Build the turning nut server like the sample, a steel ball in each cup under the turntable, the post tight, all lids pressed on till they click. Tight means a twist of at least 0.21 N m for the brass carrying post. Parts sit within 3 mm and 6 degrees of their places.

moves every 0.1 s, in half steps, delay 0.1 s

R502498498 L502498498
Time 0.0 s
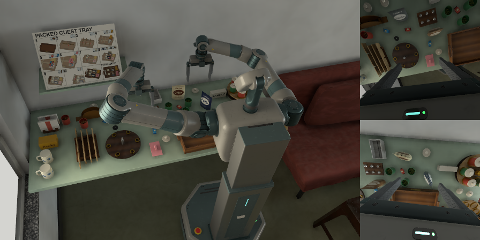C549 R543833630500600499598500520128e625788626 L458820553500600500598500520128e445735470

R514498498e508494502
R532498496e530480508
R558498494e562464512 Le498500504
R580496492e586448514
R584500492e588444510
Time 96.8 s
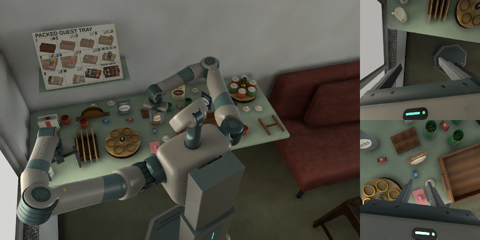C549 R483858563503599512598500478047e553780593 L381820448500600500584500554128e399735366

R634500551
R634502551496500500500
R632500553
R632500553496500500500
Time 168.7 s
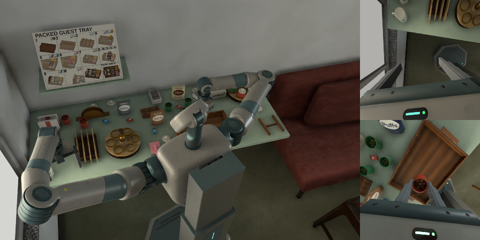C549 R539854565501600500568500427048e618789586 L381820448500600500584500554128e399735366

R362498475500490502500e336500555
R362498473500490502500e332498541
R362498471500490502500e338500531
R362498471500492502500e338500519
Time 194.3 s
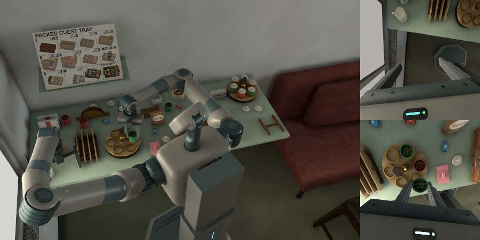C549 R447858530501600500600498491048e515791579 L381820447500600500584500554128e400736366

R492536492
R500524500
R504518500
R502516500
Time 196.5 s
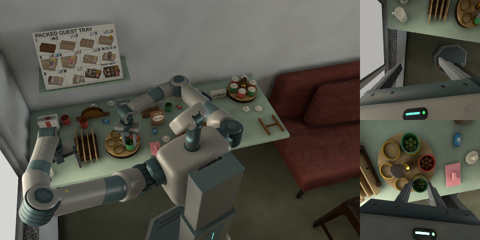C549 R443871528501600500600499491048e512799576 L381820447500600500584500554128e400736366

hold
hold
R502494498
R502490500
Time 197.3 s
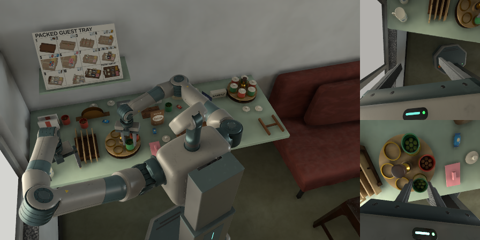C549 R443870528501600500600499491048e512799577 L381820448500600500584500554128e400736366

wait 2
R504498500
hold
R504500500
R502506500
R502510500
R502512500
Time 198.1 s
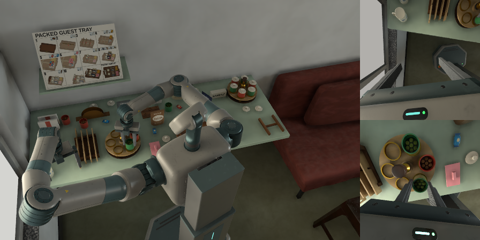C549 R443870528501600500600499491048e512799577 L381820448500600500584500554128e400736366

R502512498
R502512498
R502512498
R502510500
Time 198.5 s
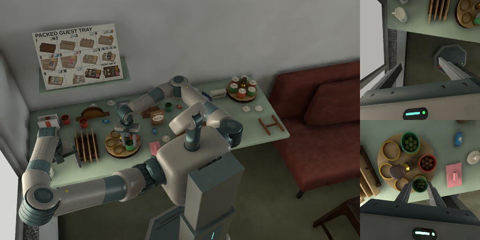C549 R443873528501600500600499491048e512800576 L381820448500600500584500554128e400736366

hold
R504498500
hold
hold
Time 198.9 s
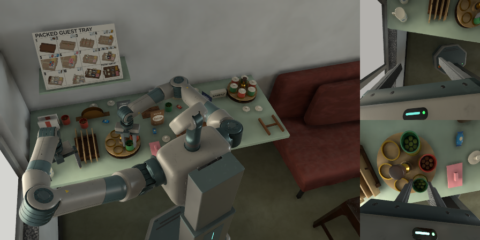C549 R443874528500600500600500491048e512801576 L381820447500600500584500554128e400736366

hold
hold
hold
R502498500500500500514
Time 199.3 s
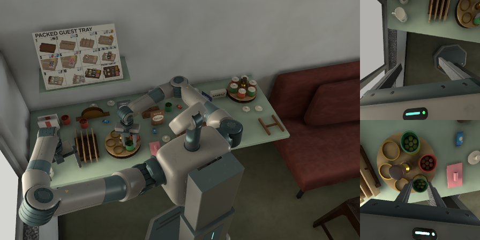C549 R443874528500600500600500491048e512801576 L381820448500600500584500554128e400736366

R502498500500500502510
hold
hold
hold
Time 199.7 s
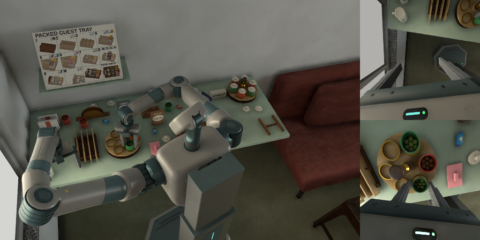C549 R443874528500600500600500491058e512801577 L381820448500600500584500554128e400736366

hold
R502476498
R504452500
R510424512
R522414530
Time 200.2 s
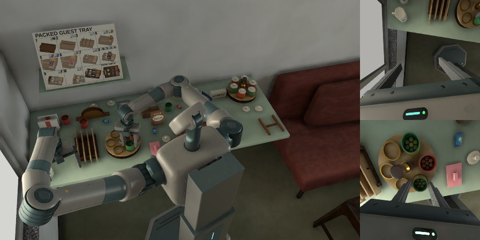C549 R443871528500600500600500491058e512799577 L381820448500600500584500554128e400736366

R540422560
R556440588
R571464610
R575482620500500498508
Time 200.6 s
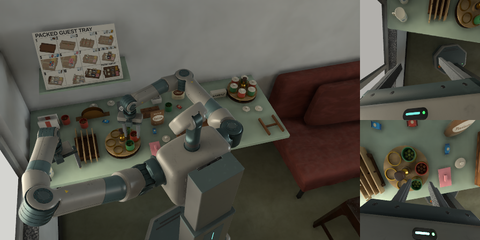C549 R448858536499600500600501491058e520791582 L381820447500600500584500554128e400736366

R577492622
R577496622
R577498622
R579498622
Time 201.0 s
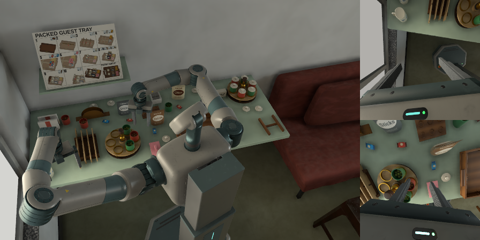C549 R462856559500600500600500492066e543791591 L381820448500600500584500554128e400737366

R579498624
R579498624
R579500624
R577500624
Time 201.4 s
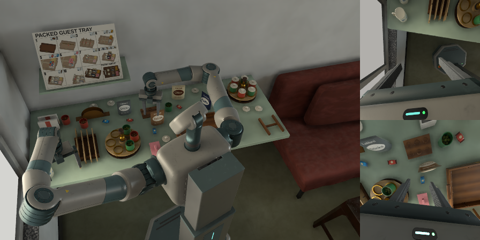C549 R473856577500600500600500492066e557791594 L381820448500600500584500554128e400737366

R577500624
R577504622e574500504
R575518618e566504502
R571536610
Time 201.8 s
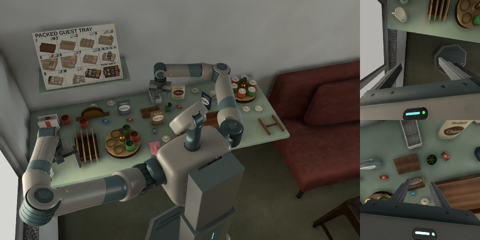C549 R486856598500600499600500492066e571792596 L381820448500600500584500554128e400737366

R554560584
R538574558
R520566530
R510548512
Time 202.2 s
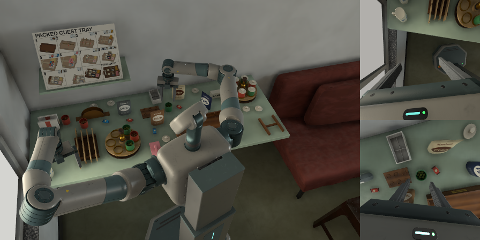C549 R496865613500600499600500491066e579795595 L381820448500600500584500554128e400737366

R504526502
R502514498
hold
hold
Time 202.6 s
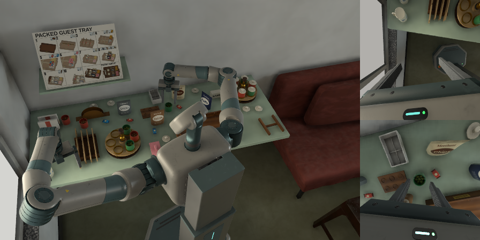C549 R497872615500600500600500491066e580799595 L381820448500600500584500554128e400737366

hold
R500512500
R498528502
R498542502
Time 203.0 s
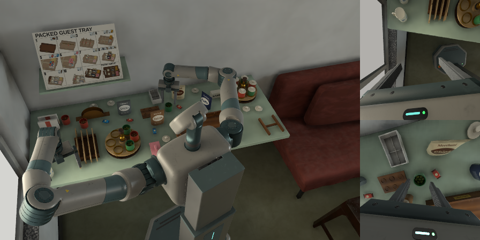C549 R497873615500600500600500491066e580799595 L381820448500600500584500554128e400737366

R500548500
R502544500
R502536498
R502524498
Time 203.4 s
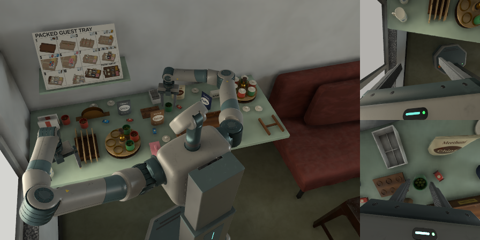C549 R496881615500600500600500491066e578803595 L381820448500600500584500554128e400737366

R502514498
hold
hold
hold
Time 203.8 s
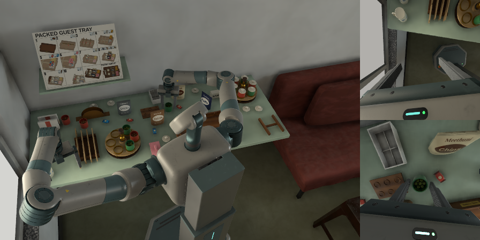C549 R496883615500600500600500491066e578805595 L381820448500600500584500554128e400737366

R502498500500500500476
hold
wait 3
R502498498500500502492
hold
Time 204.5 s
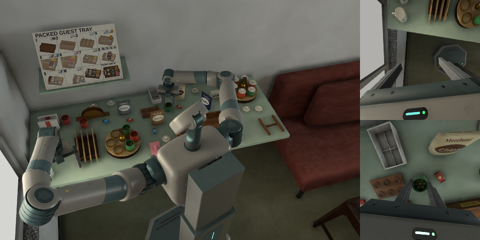C549 R496883615500600500600500491048e578805595 L381820448500600500584500554128e400737366

hold
R502498500
hold
R502494500
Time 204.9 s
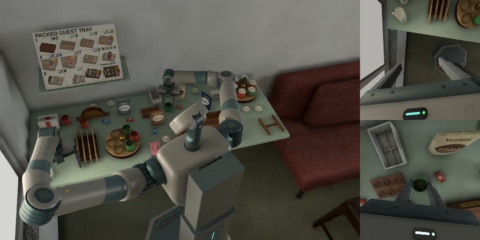C549 R496883615500600500600500491048e579805595 L381820448500600500584500554128e400737366

R502476498
R500450496
R496414492
R492386484
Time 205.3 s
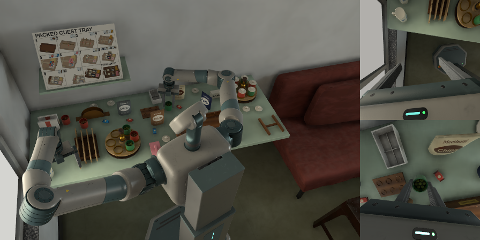C549 R496879615499600500600501491048e579803595 L381820448500600500584500554128e400737366

R482372468500502498500
R472370454500504498500e472432502 Le496500506
R458382434
R448396420500506500500
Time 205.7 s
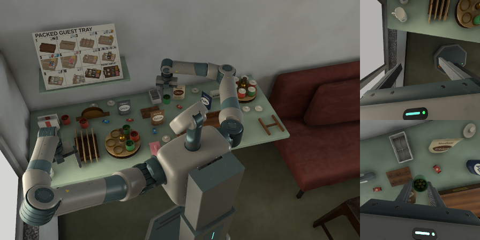C549 R491856608500600500599500490048e576791596 L381820448500600500584500554128e400737366

R435418406500508500500
R427434400500508500500
R419454394498508500500
R413468392498508500500
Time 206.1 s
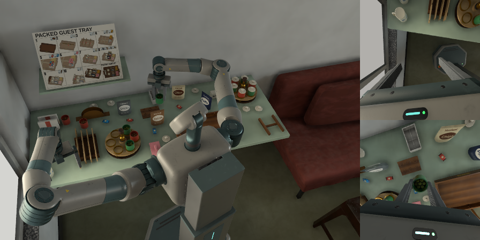C549 R481844594500600501599500486048e568785595 L381820448500600500584500554128e400737366

R409482390498510502500
R405488393500510502500e392484477
R403494395500510502500
R401496397500508500500
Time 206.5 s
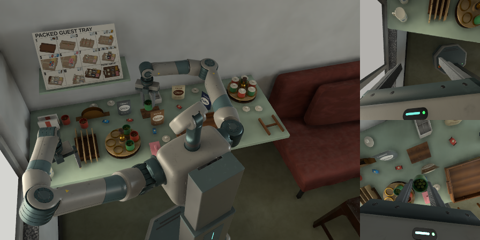C549 R463841575500600501598500480048e546781592 L381820448500600500584500554128e400737366

R399498399500508500500
R397498403500508502500
R395498405500510502500
R393498407500510502500
